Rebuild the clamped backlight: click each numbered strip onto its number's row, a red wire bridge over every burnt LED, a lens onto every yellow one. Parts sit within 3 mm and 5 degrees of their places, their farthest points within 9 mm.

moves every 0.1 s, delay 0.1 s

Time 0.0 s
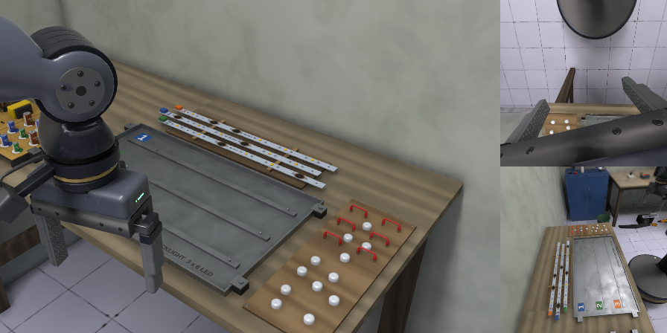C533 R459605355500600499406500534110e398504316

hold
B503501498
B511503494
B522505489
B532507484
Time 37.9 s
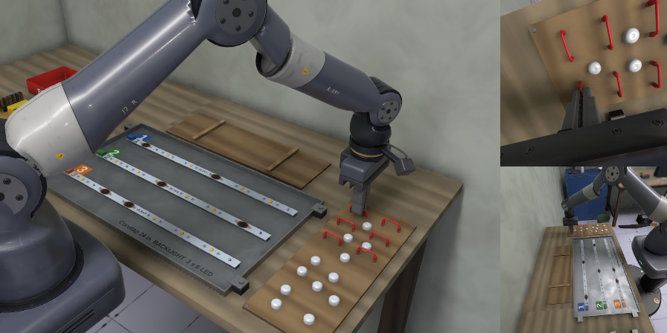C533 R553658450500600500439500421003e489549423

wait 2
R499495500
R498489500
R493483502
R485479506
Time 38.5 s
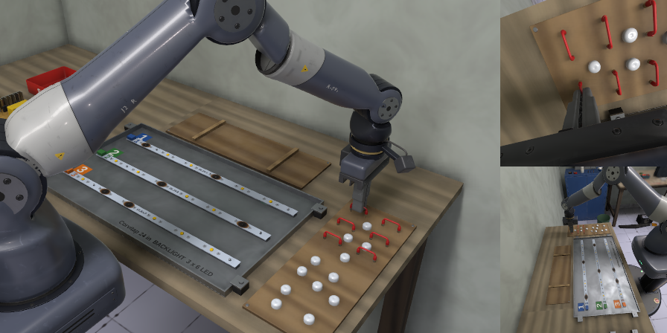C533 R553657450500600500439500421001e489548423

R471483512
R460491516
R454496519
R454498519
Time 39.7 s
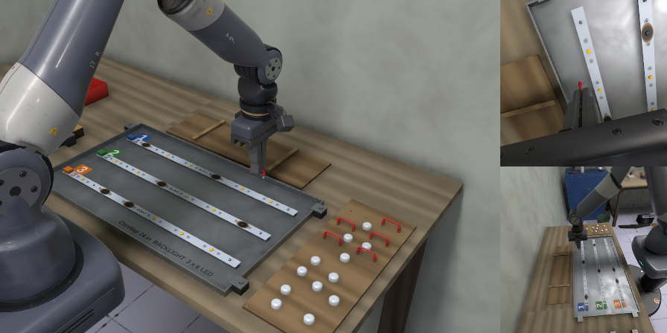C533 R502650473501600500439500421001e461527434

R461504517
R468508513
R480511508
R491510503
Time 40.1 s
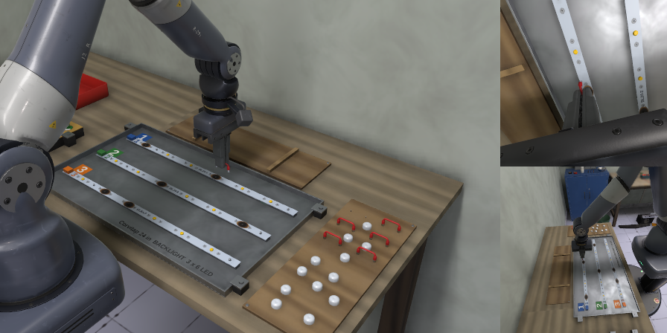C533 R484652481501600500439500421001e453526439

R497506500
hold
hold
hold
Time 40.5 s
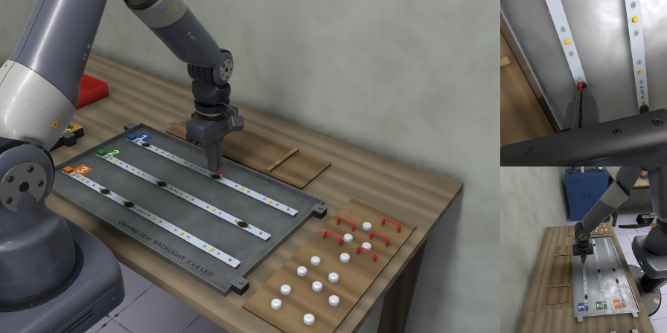C533 R482655482500600500439500421001e452527441

hold
hold
R501500499
hold
R501500499
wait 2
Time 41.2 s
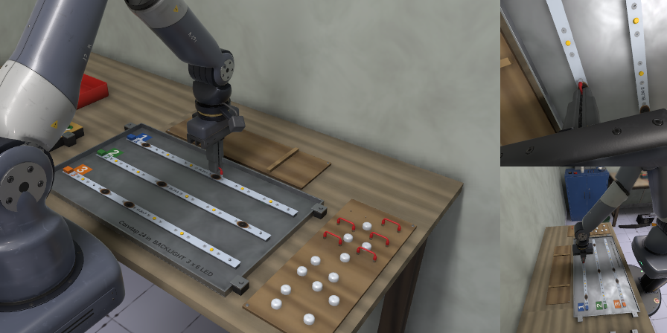C533 R482655482500600500439500421001e453527441

R500500500
R500502500
R499504499
R500505499
R500506499
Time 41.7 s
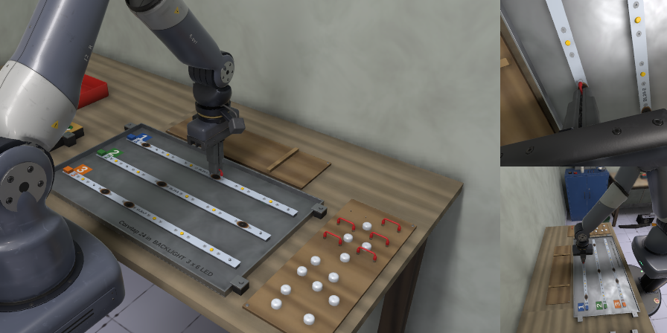C533 R482656482500600500439500421001e453528442

R500506499
R500505499
R500505499
R500502499
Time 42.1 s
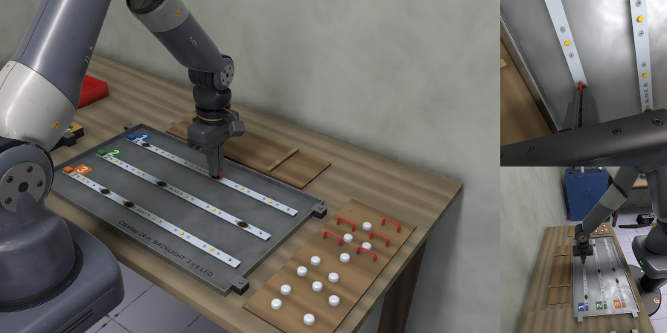C533 R482657482500600500439501421001e454529442

R500499499
hold
R500498499
hold
hold
R500498499500500500511
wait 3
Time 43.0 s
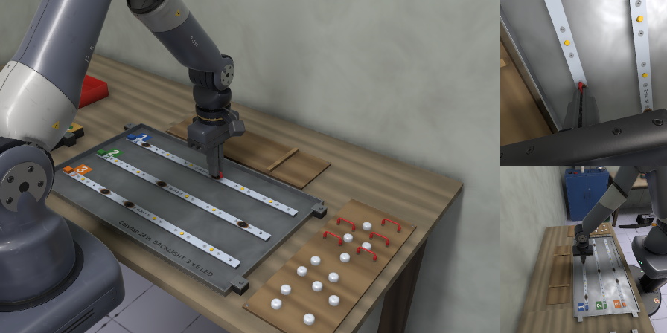C533 R482657482500600500439500421001e454529442

hold
hold
hold
hold
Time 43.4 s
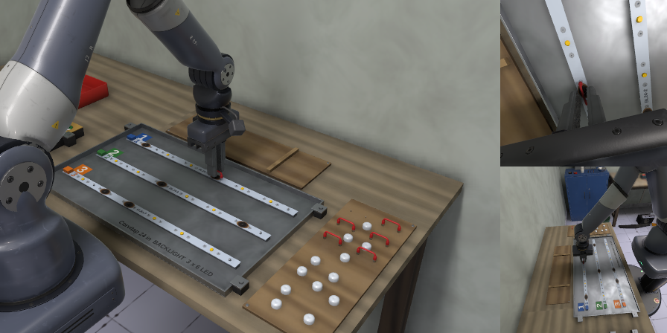C533 R482657482500600500439500421012e453529442

R500498499
R500494499
R506490496
R516489491
R528491486
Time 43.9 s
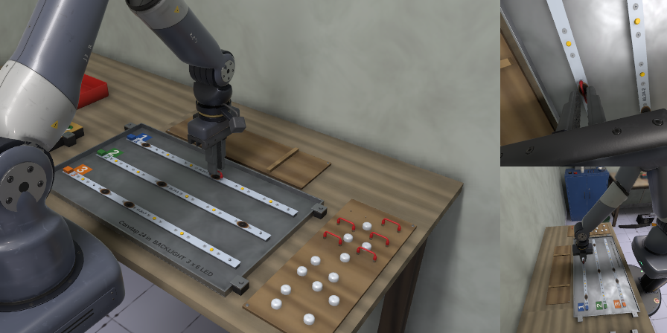C533 R483655482500600500439500421012e453527441

R538495481
R544498477
R545499477
R545500477
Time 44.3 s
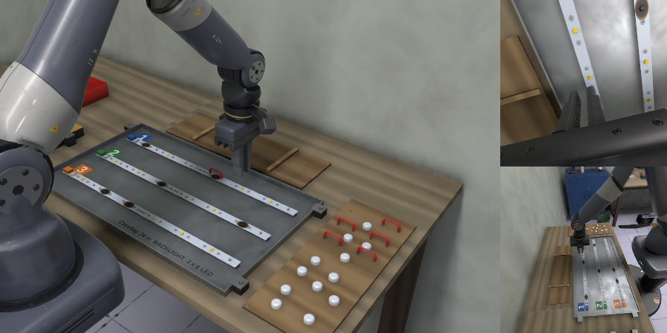C533 R499652474500600500439500421012e460528435

R544500477
R544499477
R545499477
R545499477
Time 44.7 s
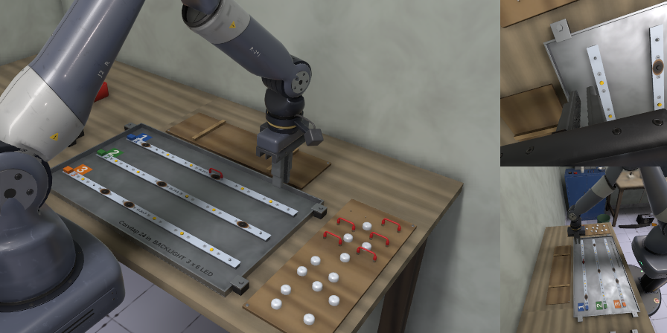C533 R518652464500600500439500421012e471532430

R544499477
R545499477500500499500
R545500477
R545500477
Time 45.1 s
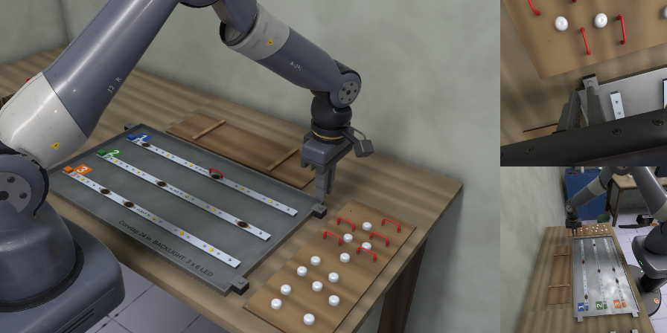C533 R536652455500600500439500421012e481538424

R544499477
R541499479
R536501482
R528503486
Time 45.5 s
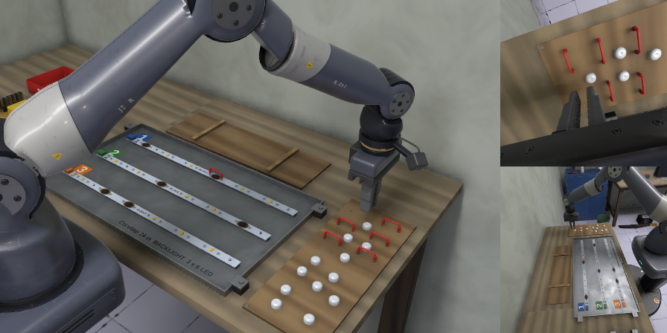C533 R555652445500600500439500421012e490548419

R518505490
R508504495
R502501498
hold
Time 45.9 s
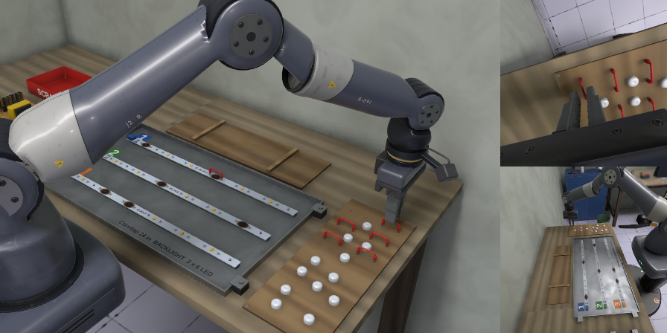C533 R566655439500600500439500421012e495555417

hold
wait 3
R498499501
hold
hold
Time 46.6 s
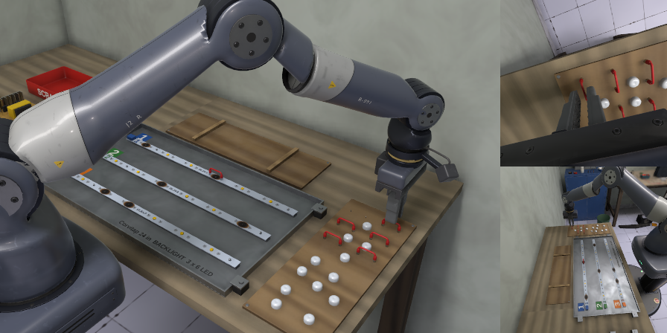C533 R566654440500600500439500421012e495555417

hold
R499502499
R499506499
R499508499
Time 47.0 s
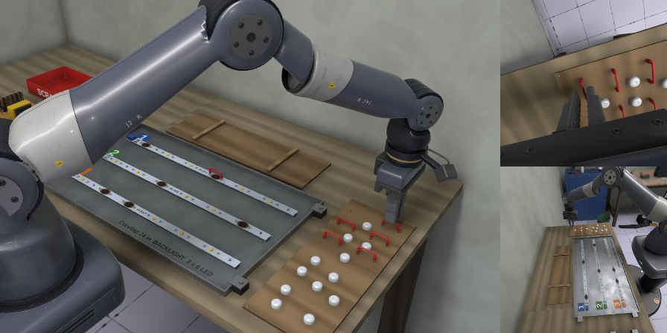C533 R566655440500600500439500421012e495555417

R499507499
R499504499
R499502500
hold
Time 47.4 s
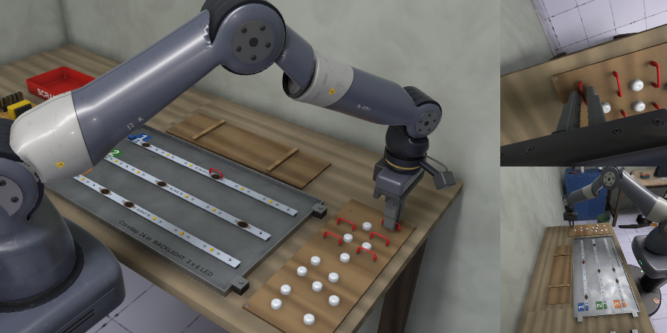C533 R566658440500600500439500421012e496556417

hold
R499499499500500500487
hold
hold
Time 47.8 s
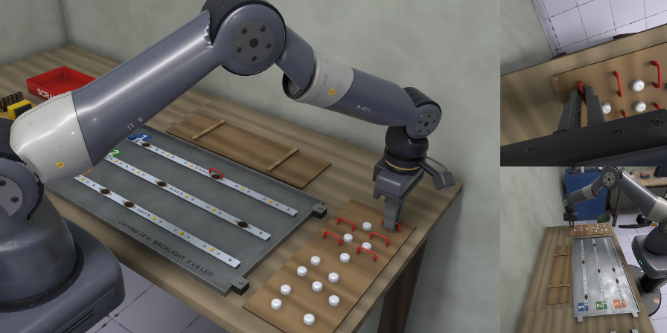C533 R566658440500600500439500421011e496557417

hold
R499498500
R499494500
R498489500
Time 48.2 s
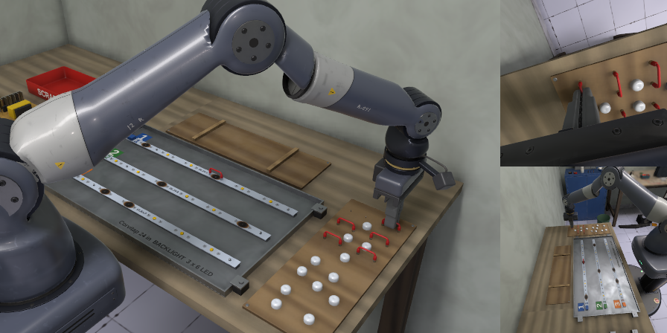C533 R566658440500600500439500421001e496557417

R493483503
R485480508
R470483517
R458491524
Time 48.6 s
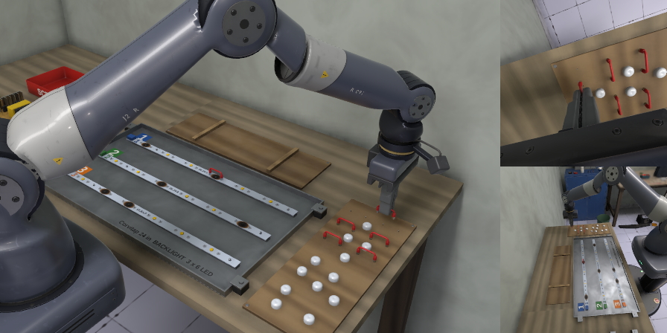C533 R562651442500600500439500421001e493551417

R451496528
R451498527
R451499527
R451499528
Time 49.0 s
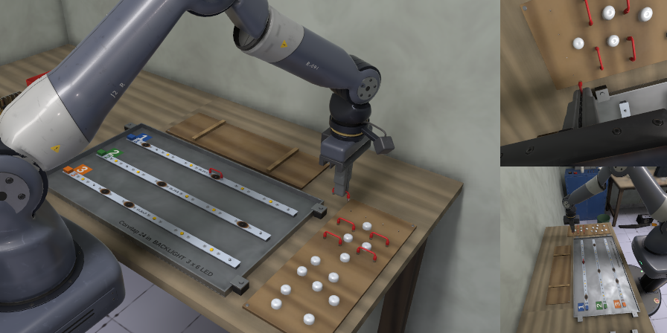C533 R544650453501600500439500421001e482540423

R450499528
R452500527
R451500528
R452499528
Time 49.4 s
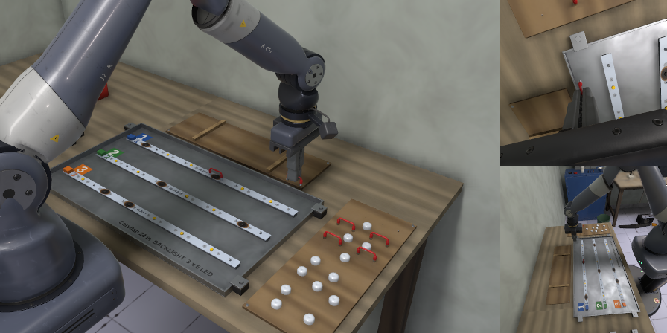C533 R520650467501600500439500421001e471533430

R451499528
R452499527
R452500527
R451499528
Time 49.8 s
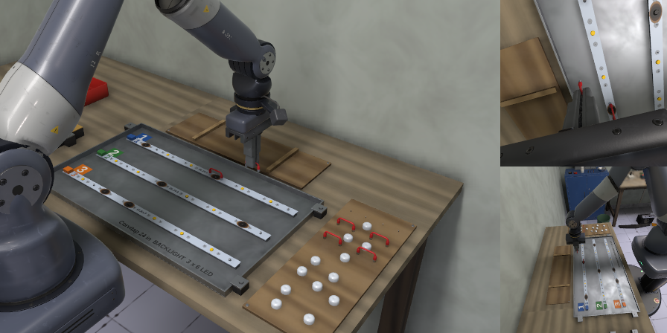C533 R499650480501600500439500421001e461529437

R452499527
R452500527
R452500528
R452499528
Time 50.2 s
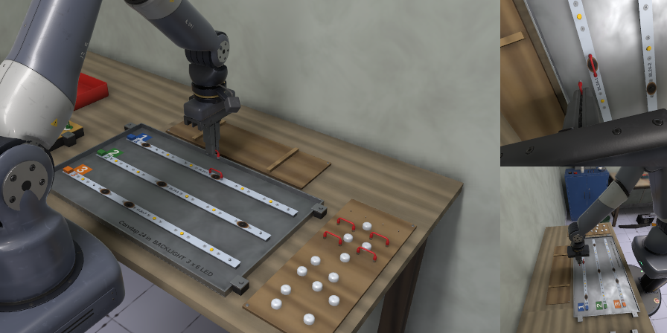C533 R478650493501600500439500421001e450527443

R452499527
R452499527
R452500527500500501500
R453500527
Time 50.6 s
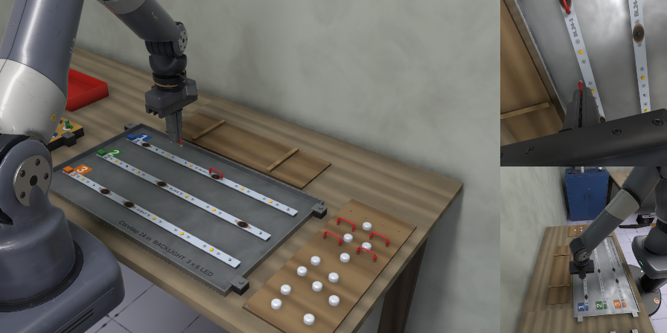C533 R459650504501600500439501421001e438528450

R460503522501500501500
R470508517
R482510511
R492510504
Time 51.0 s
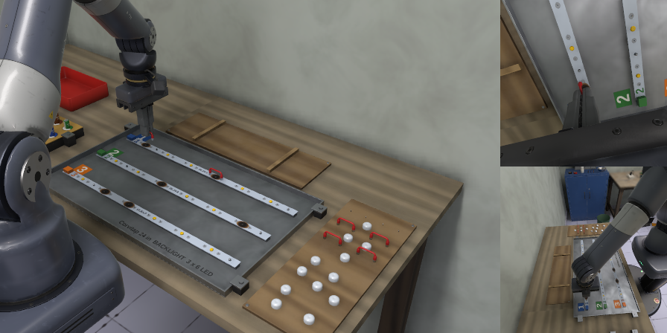C533 R441652515500600500439500421001e430532456

R498506500
hold
R500499499
hold
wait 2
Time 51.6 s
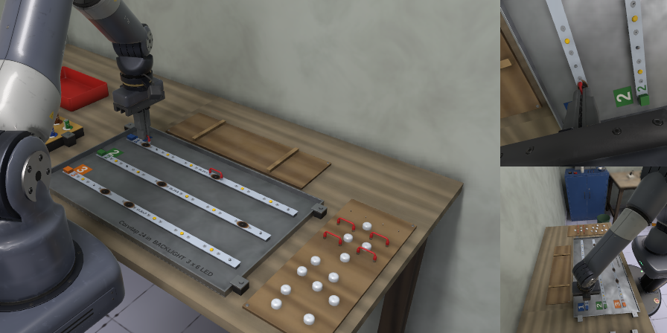C533 R439655516500600500439500421001e429534458

R502499498
hold
hold
hold
R500501499
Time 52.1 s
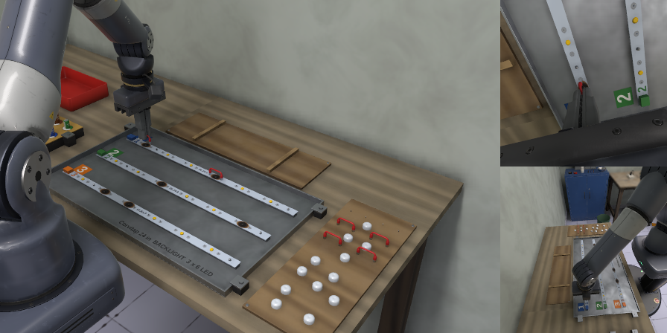C533 R440655516500600500439500421001e429534458

R500503499
R501504499
R501504499
R500506499
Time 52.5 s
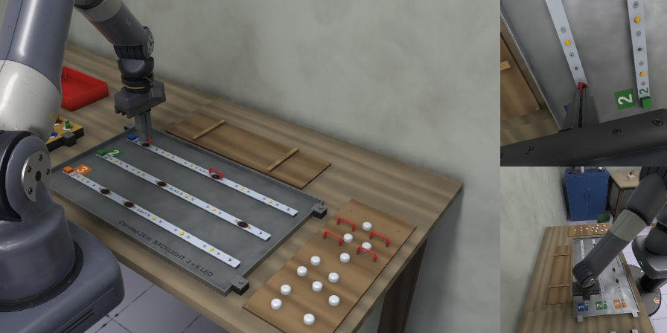C533 R440656516500600500439500421001e429535458

R500507499
R500505498
R500505499
R500502499
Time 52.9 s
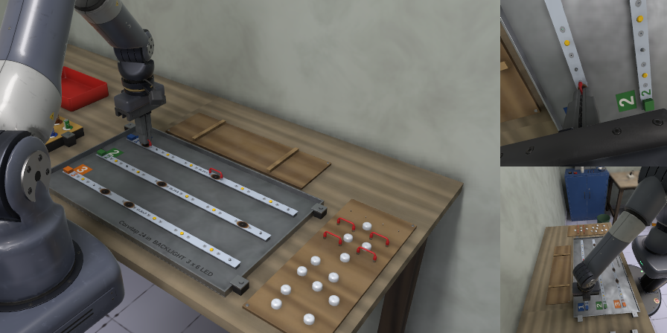C533 R440657516500600501439501421001e429535459

R500499499
R500498499
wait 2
R500498499500500500511
hold
